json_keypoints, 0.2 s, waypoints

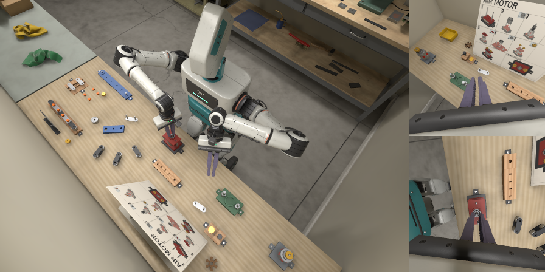R 352 -27 118, 0 0 -100, 95 -30 0, 13. L 411 287 222, 47 33 -82, 57 -82 0, 9. Base. Camera 700 456 1151, -38 -29 -88, -65 76 3
{"right": {"points": [352.9, -26.7, 238.3, 336.5, -22.0, 118.3, 368.5, -32.0, 118.2]}, "left": {"points": [354.8, 248.0, 320.6, 419.4, 275.4, 222.2, 402.6, 299.5, 222.2]}, "base": [0.0, 0.0, 0.000]}

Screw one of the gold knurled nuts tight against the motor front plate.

{"right": {"points": [355.5, -55.2, 259.3, 324.7, -48.3, 139.4, 385.5, -62.7, 139.2]}, "left": {"points": [354.2, 247.5, 321.2, 419.0, 274.8, 222.9, 402.1, 299.2, 222.9]}, "base": [-0.1, -0.1, 0.000]}
